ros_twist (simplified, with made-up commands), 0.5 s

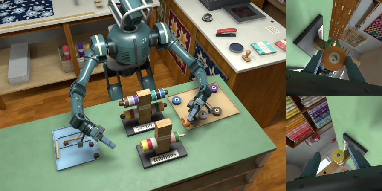R 713 -299 127, 67 63 -39, -50 -1 -87, 69. L 694 111 128, 61 -77 -21, 34 1 94, 56. Base. Camera 1418 -374 1219, -65 22 -73, 32 95 -1

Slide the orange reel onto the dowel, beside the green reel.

right_twist: {linear: {x: 0.000, y: 0.000, z: 0.000}, angular: {x: 0.00, y: 0.00, z: 0.00}}
right_gripper: {position: 0.069}
left_twist: {linear: {x: 0.085, y: -0.014, z: -0.032}, angular: {x: 0.02, y: 0.00, z: 0.00}}
left_gripper: {position: 0.049}
cmd_vel: {linear: {x: 0.000, y: 0.000}, angular: {z: 0.000}}
